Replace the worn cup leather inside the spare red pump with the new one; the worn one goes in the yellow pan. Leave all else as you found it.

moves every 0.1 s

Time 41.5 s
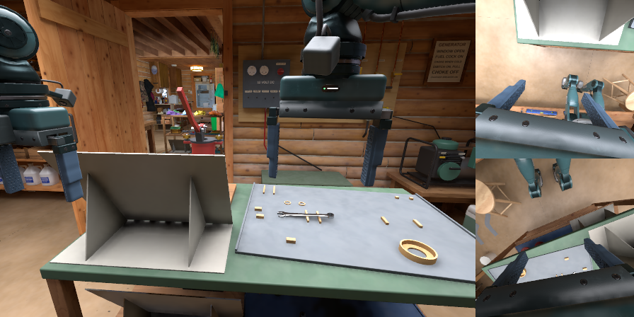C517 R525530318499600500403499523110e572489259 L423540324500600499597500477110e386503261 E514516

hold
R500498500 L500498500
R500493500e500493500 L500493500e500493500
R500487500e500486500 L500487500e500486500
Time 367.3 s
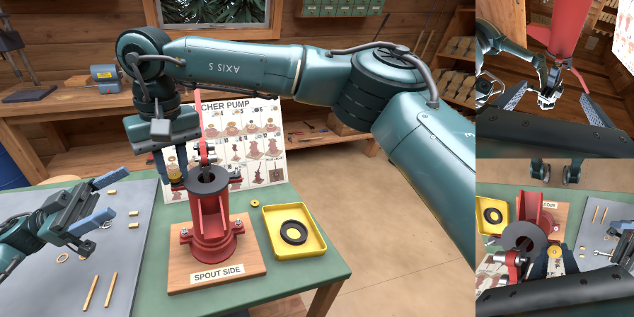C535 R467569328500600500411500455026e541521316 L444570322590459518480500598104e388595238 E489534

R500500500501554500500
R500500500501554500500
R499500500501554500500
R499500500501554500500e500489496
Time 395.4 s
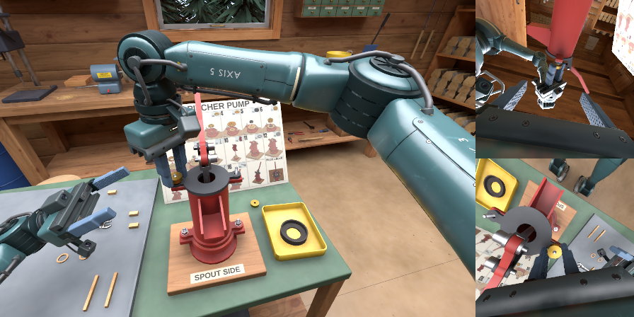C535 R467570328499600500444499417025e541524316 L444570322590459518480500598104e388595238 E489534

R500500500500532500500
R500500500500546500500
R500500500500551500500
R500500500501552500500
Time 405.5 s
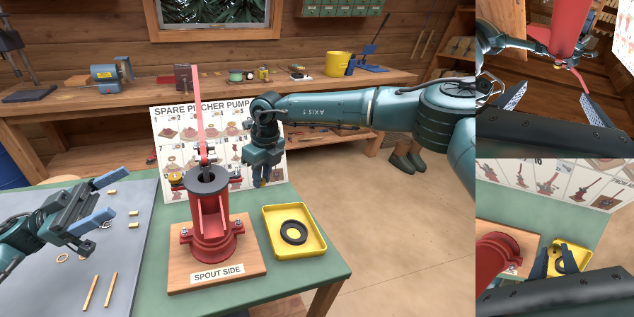C535 R514601362500600500574500567025e574529316 L444570322590459518480500598104e388595237 E489534

R515451478499443500500e524477487
R514451478499443500500
R514452479499444500500
R514452479499443499500
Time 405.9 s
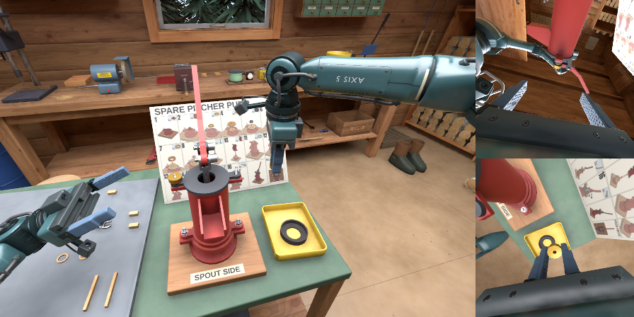C535 R520580353500600500500500600025e584521310 L444570322590459518480500598104e388595238 E489534

R513451478499443499500
R504452476499443500500e508485490
R491456476499443500500e497484495
R472468479499443499500e481488504
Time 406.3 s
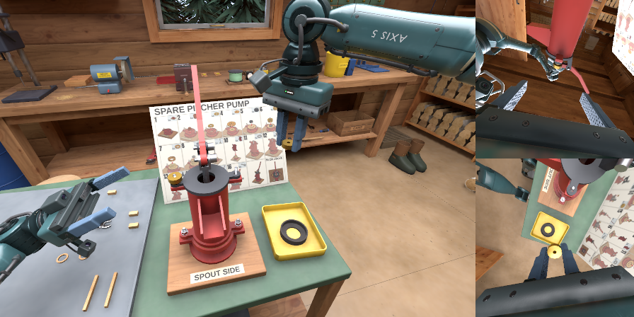C535 R522557342499600500419499558025e588515306 L444570322590459518480500598104e388595238 E489534

R456482483499445499500e466492512
R448493487499450500500e459497515
R449500490500459500500e459498513
R462509493500476500500
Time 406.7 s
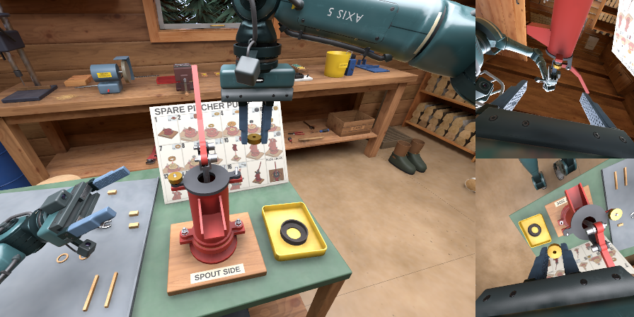C535 R505552336500600500400500496025e572512311 L444570322590459518480500598104e388595238 E489534

R478515496
R491512499
R498505500
hold
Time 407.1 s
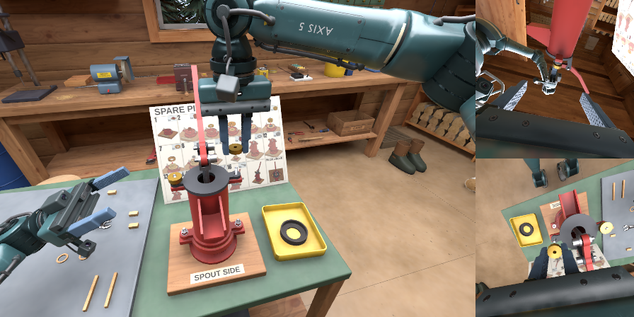C535 R496557334500600500402500482025e567514313 L444570322590459518480500598104e388595237 E489534

hold
hold
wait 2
R500508500
R500516500
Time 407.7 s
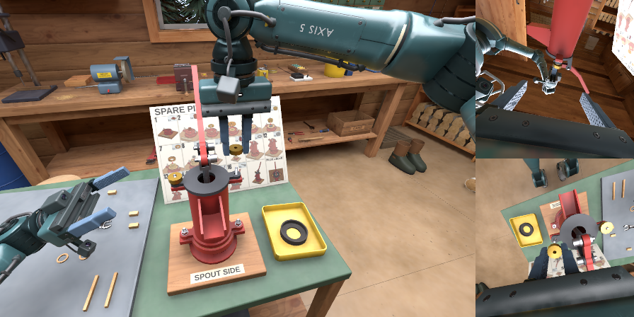C535 R496558334500600500402500483025e568515313 L444570322590459518480500598104e388595238 E489534

R501518500
R500513500
R500507500
R500502500
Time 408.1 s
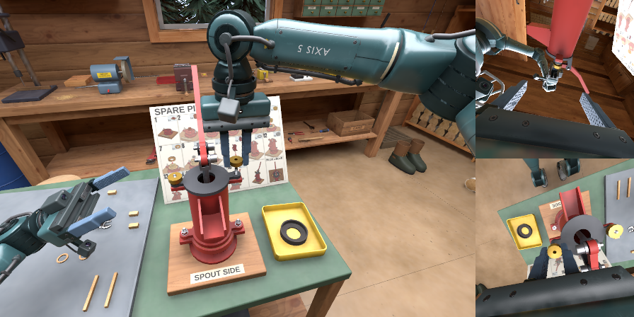C535 R497564334500600500402500483025e568517314 L444570322590459518480500598104e388595238 E489534

R500500500
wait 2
R500500500
R500501501
R500503501
R500504500
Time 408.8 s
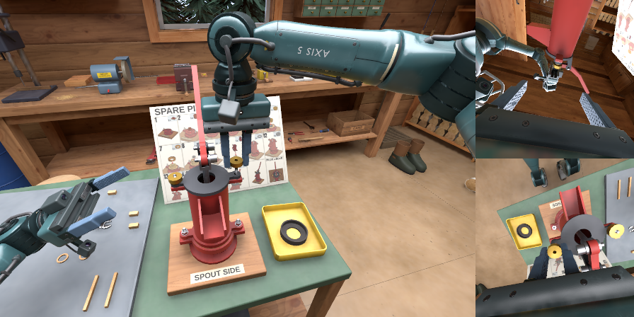C535 R497565335500600500402500483025e569518314 L444570322590459518480500598104e388595238 E489534

R500505500
R500505500
R500505500
R500505500
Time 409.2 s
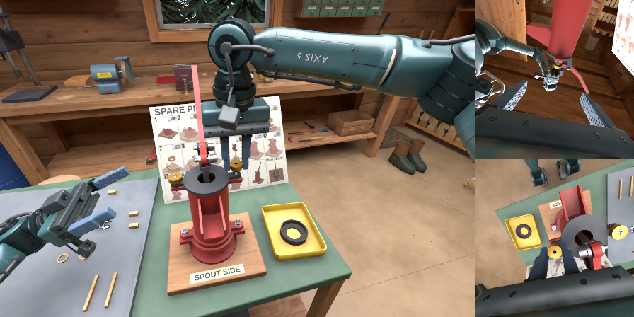C535 R497567335500600500402500483025e569519314 L444570322590459518480500598104e388595238 E489534

R500505500
R500505500
R500505500
R500505500
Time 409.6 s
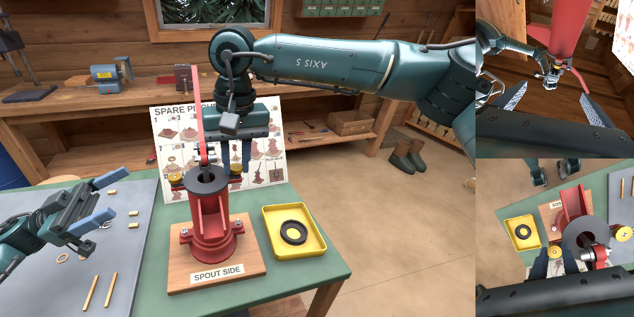C535 R497569335500600500402500483025e569520315 L444570322590459518480500598104e388595238 E489534

R499505500
R500500500
hold
hold
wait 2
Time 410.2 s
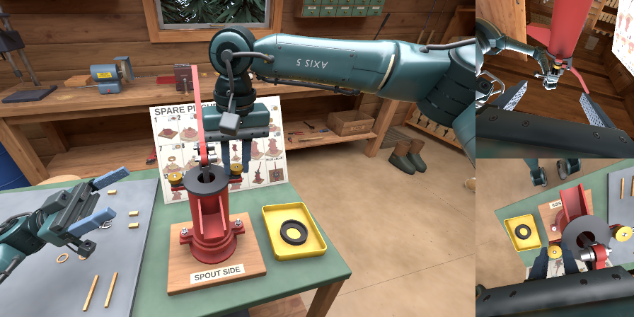C535 R497569335500600500402500483025e569520315 L444570322590459518480500598104e388595238 E489534

hold
R499500500500522500500
R499500500500544500500
R499500500501553500500
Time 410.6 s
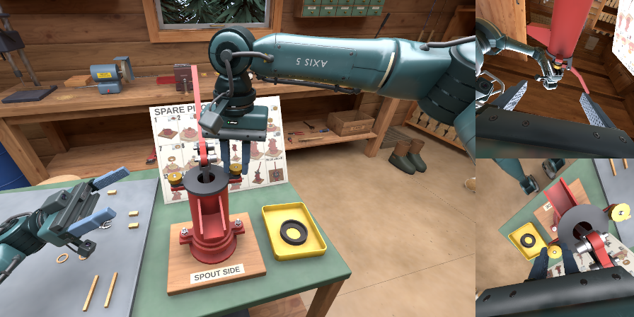C535 R497569335500600500403500524025e569519315 L444570322590459518480500598104e388595238 E489534

R499500500501554500500e500491497
R499500500501554500500
R499500500501553500500
R499500500501554501500e500490496
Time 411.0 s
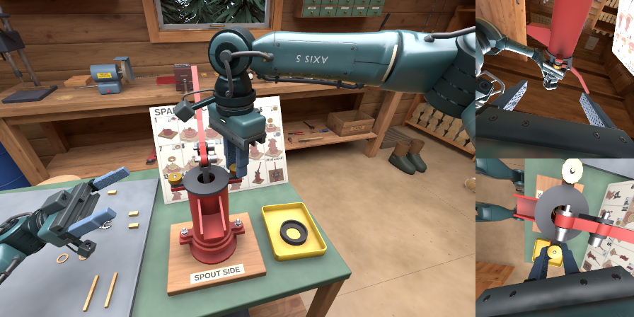C535 R497569335501600499440501580025e569516314 L444570322590459518480500598104e388595238 E489534

R499500500501554501500
R499500500501554500500
R499500500501554500500
R499500500501554500500e498489495
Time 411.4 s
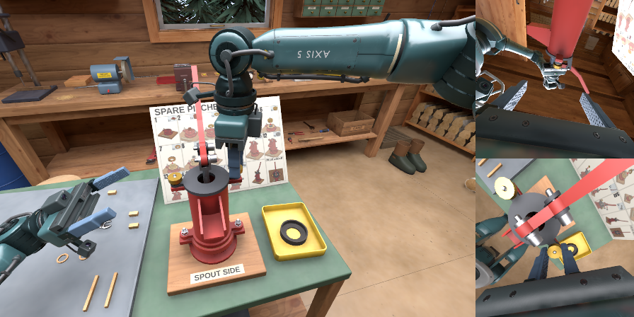C535 R497569334500600499526501597025e568512312 L444570322590459518480500598104e388595238 E489534

R499501500501554500500
R499501500501554500500
R499501500501554500500
R499501500501553499500e496487494
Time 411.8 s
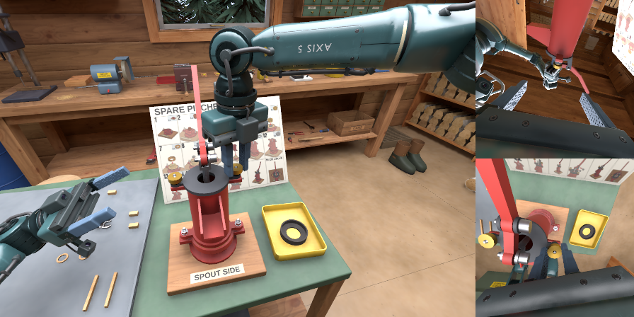C535 R497569334500600499587501549025e568507310 L444570322590459518480500598104e388595238 E489534

R499501500501553499500
R499501500501554500500
R499501500501554500500
R499501500500554500500e493486493
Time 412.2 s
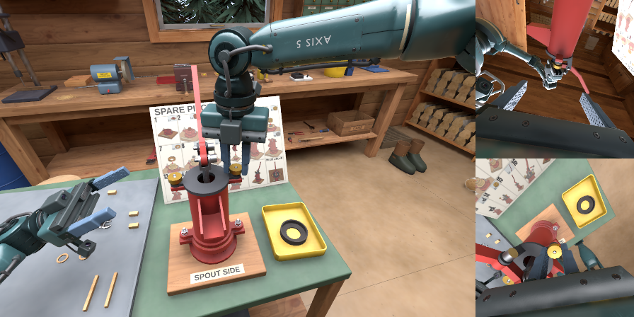C535 R497569334500600500596500473025e566502307 L444570322590459518480500598104e388595238 E489534

R499501500500554500500
R499501500500554499500
R499501500500554500500
R499501500500554500500
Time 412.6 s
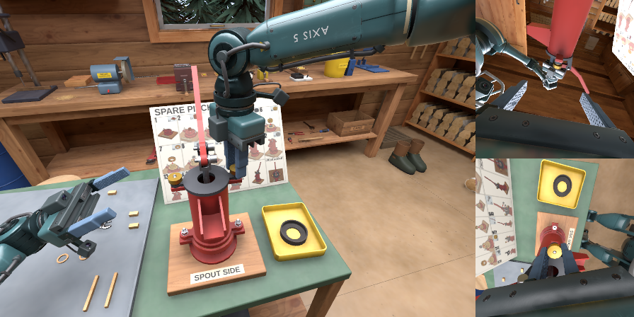C535 R497569335500600500547500412025e563497304 L444571322590459518480500598104e388595238 E489534

R499501500500550500500
R499501500500532500500
hold
hold
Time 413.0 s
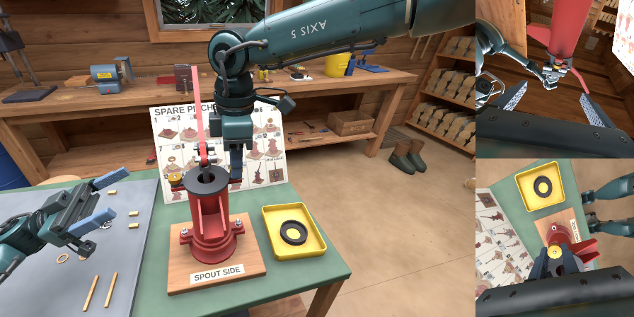C535 R497569335500600500511500401025e561494302 L444571322590459518480500598104e388595238 E489534

hold
R499501500500500500510
R499501500500500500507
hold
hold
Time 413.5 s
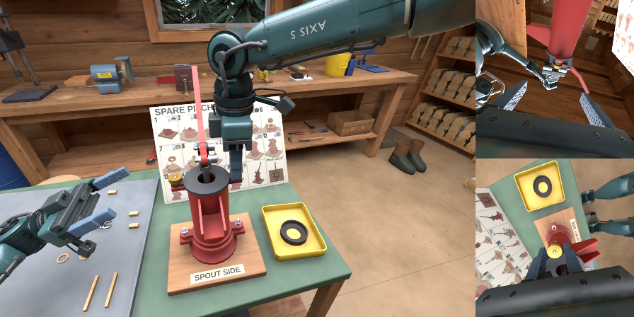C535 R496569335500600499510500401032e561494302 L444571322590459518480500598104e388595238 E489534

R501500500500487500500
R500500500500465500500
R500500500500449500500e506510507
R500500500500444500500
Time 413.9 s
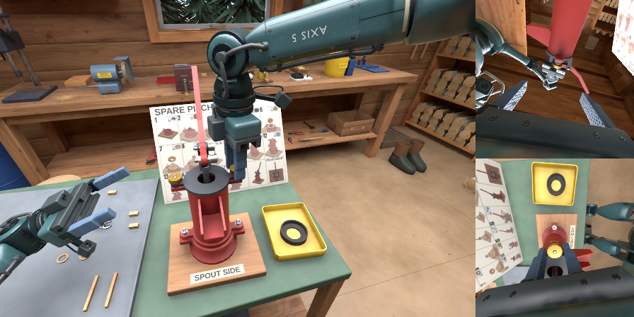C535 R496569335500600500543500409032e563497304 L444571322590459518480500598104e388595238 E489534

R500499500500443500500
R501500500500443500500
R501500500500444500500
R500500500499444500500
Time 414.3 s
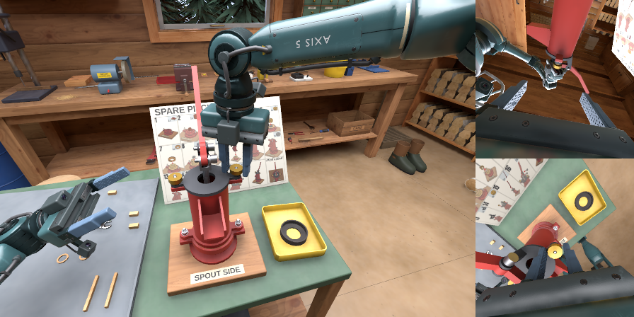C535 R497569334500600500598500481032e566503307 L444571322590459518480500598104e388595237 E489534

R500500500499443500500e503511506
R500501501500443500500
R500500500500444500500
R500500500499444500500
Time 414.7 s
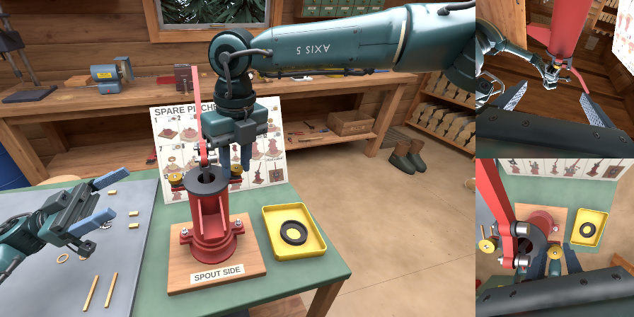C535 R497569335500600500580500560032e568508310 L444571322590459518480500598104e388595238 E489534

R500500500499444500500
R500500500500443500500e502508503
R500500500500443500500
R500500500500444500500
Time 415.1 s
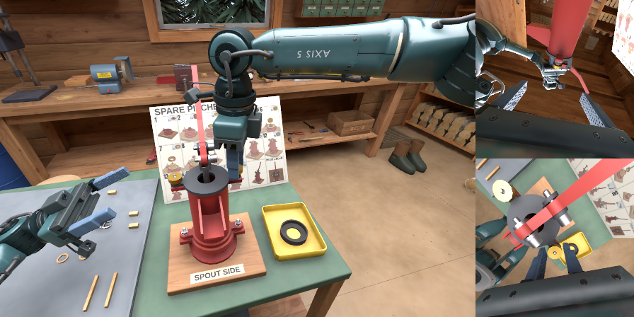C535 R497569335500600500509500600032e569512312 L444570322590459518480500598104e388595238 E489534

R500500500499444500500
R500500500499443500500
R500500500499443500500e500507503
R500501500500444500500
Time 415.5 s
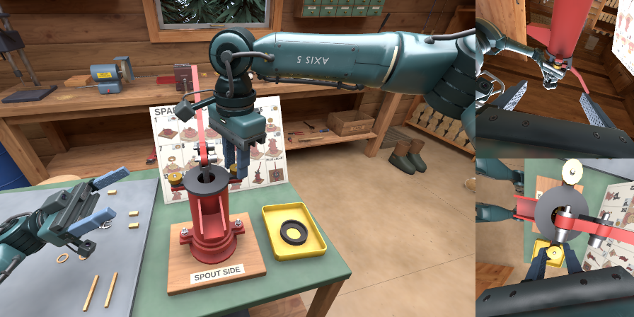C535 R497569334500600500432500573032e569516314 L444570322590459518480500598104e388595237 E489534

R500500500500444500500
R500501500500443500500
R500500501499443500500e499506502
R500500500499443499500
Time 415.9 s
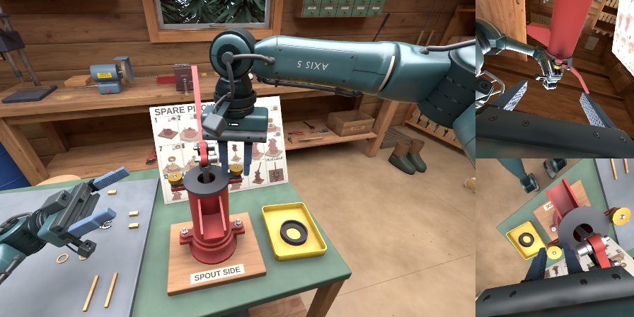C535 R497569335500600500400500498032e569520315 L444571322590459518480500598104e388595237 E489534

R500499500500444499500
R500500500500444500500
R500501500499456500500
R500500500500478500500
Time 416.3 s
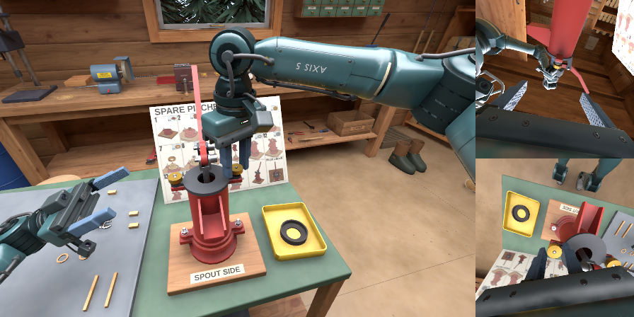C535 R496569335500600500429500430032e569523316 L444570322590459518480500598104e388595238 E489534

R500500500500494500500
hold
hold
R500500500500500500489
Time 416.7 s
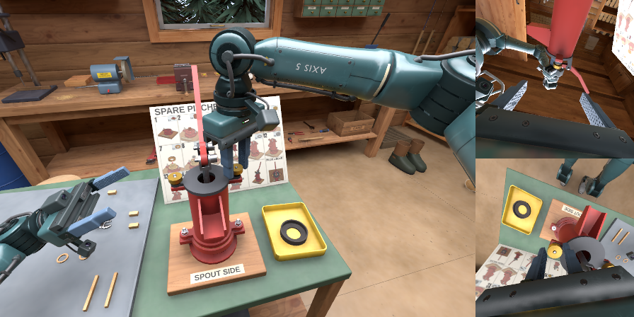C535 R497569335500600500433500426032e569523316 L444570322590459518480500598104e388595238 E489534

hold
hold
hold
R500500500500504500500
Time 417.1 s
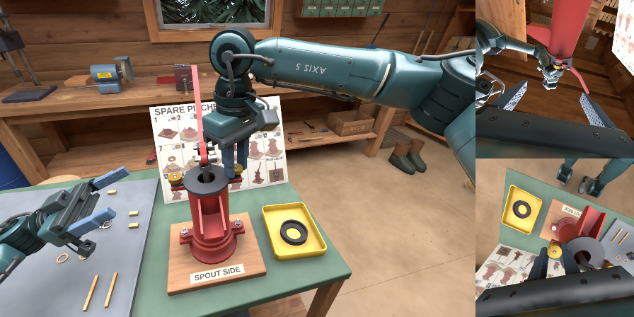C535 R496569335500600500433500426026e569523316 L444570322590459518480500598104e388595238 E489534

R500500500500524500500e500493498
R500500500500544500500
R500500500501554500500
R500500500501556500500
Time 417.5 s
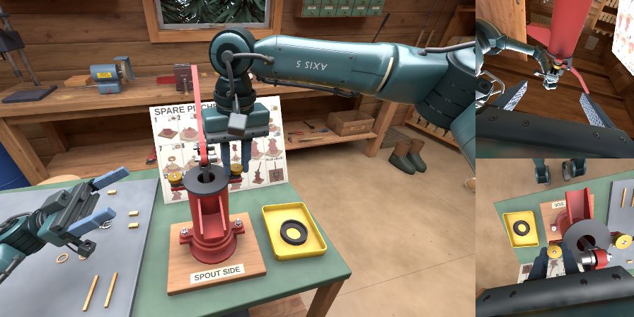C535 R497569335500600500402500481026e569521315 L444570322590459518480500598104e388595237 E489534

R500500500501557500500
R499500499500557500500e500491497
R499500499500557500500
R499500499501557500500
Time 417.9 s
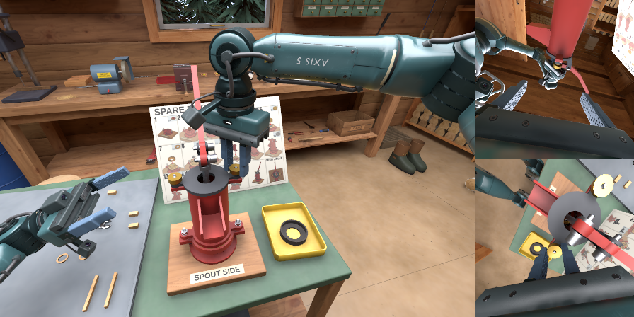C535 R497569335500600500420500560026e569517314 L444570322590459518480500598104e388595237 E489534

R499500500501556500500
R499500500501556500500e499490496
R498500500501557501500
R498500500501557501500
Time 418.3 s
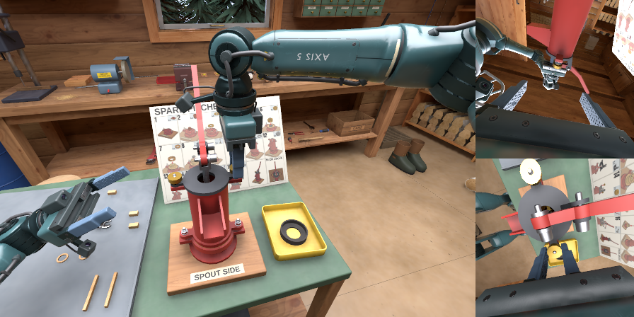C535 R497569335500600500491500600026e569514313 L444570322590459518480500598104e388595238 E489534

R498500500501557501500e498489496
R498500500501556500500
R499500500501556500500
R499500500500557501500e498489495
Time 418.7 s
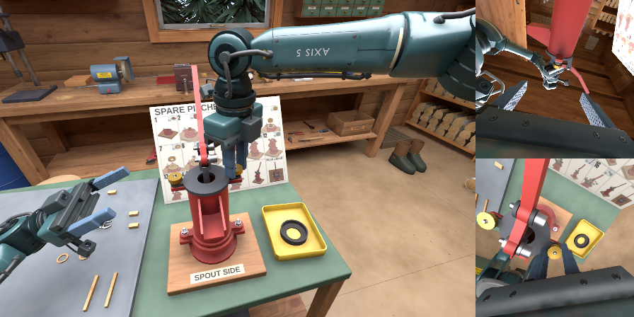C535 R497569335500600500568500574025e568510311 L444570322590459518480500598104e388595237 E489534

R499500500500557501500
R499500500501557500500
R499501500501556500500
R499501499500556500500e495486493
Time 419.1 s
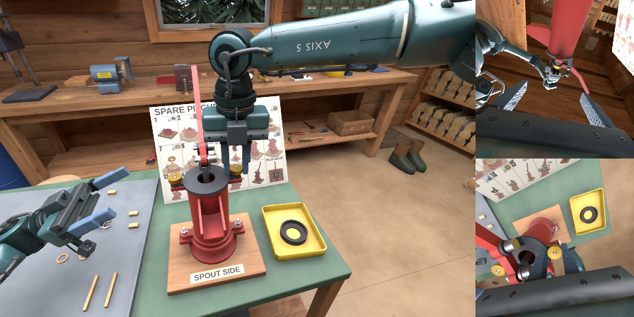C535 R497569335500600500600500499025e567505309 L444570322590459518480500598104e388595238 E489534

R499501499500557500500
R499501499500557500500
R499501499500557500500
R498501499500556500500
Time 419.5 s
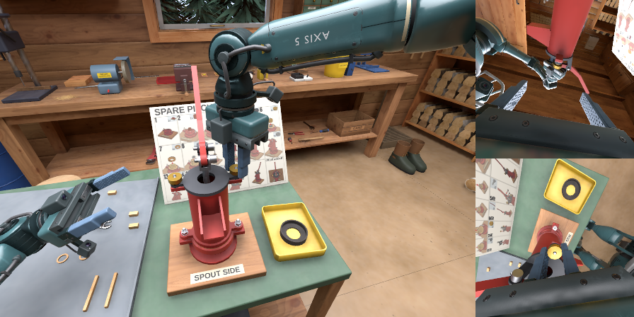C535 R497569335500600500566500425025e565499305 L444571322590459518480500598104e388595238 E489534

R498501499500556500500
R498501499500553500500e490485490
R498501499500534500500
hold
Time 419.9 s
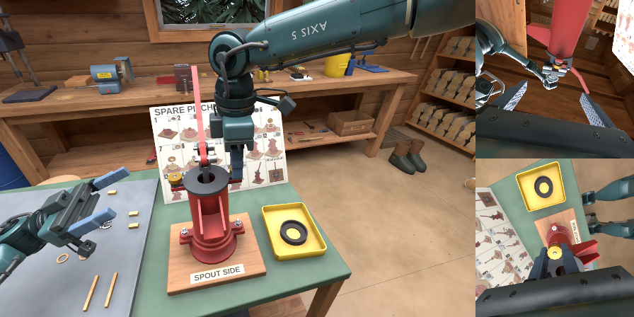C535 R497569335500600500511500401025e562494302 L444571322590459518480500598104e388595238 E489534

hold
R498501500500500500500
hold
hold
R499500500500500500500
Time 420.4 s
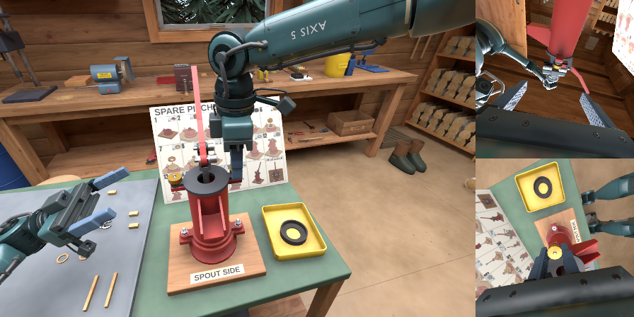C535 R497569335500600500510500401025e561494302 L444570322590459518480500598104e388595238 E489534

hold
hold
hold
R500500500500500500500
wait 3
R500500500500500500510
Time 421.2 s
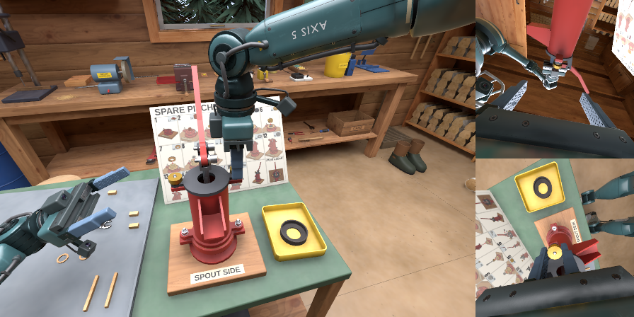C535 R497569335500600500509500400025e562493302 L444571322590459518480500598104e388595238 E489534

R500500500500500500507
hold
hold
R500500500500493500500
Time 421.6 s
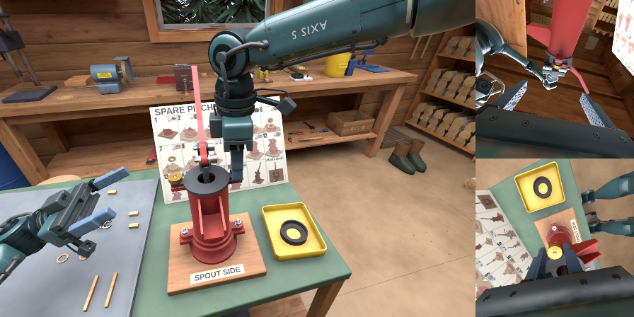C535 R497569335500600500509500400032e562493302 L444571322590459518480500598104e388595238 E489534

R499500500500472500500
R498501500500453500500
R499501500499445500500
R500500500499444500500
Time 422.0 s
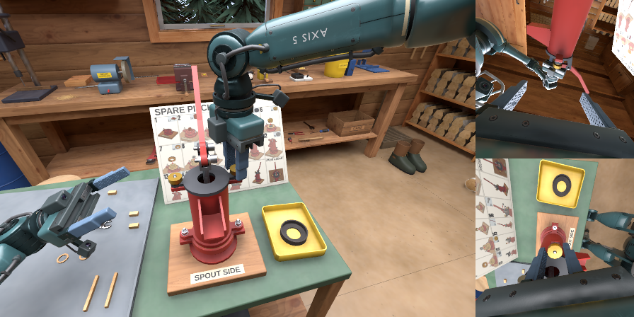C535 R496570335500600500562500422032e564498305 L444571322590459518480500598104e388595237 E489534

R500500500500444500500
R500500500500443500500e505511506
R500500500499443500500
R500500500499444500500
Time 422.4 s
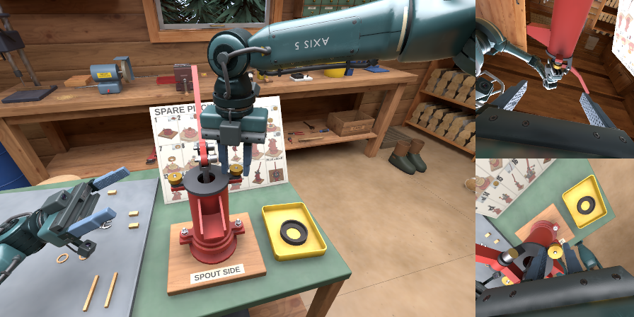C535 R496569335500600500600500494032e566503308 L444570322590459518480500598104e388595238 E489534

R501500500500444500500
R500500500500443500500
R500500500499443500500e502510505
R500501500499444500500
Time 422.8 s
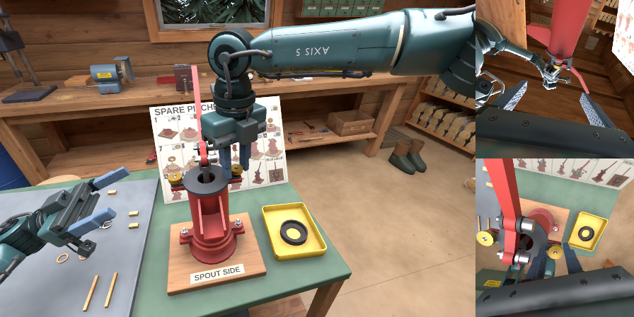C535 R497569334500600500572500570032e568509311 L444570322590459518480500598104e388595238 E489534

R500500500500444500500
R500500500500443500500
R500500501499443500500e501508503
R500500500499443500500
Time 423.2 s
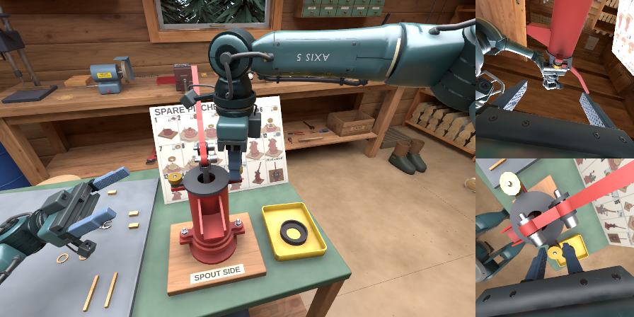C535 R497569335500600500496500600032e569513312 L444570322590459518480500598104e388595237 E489534

R500500500499443500500
R500500500500444500500
R500500500500444500500
R500500500499443500500e500505502
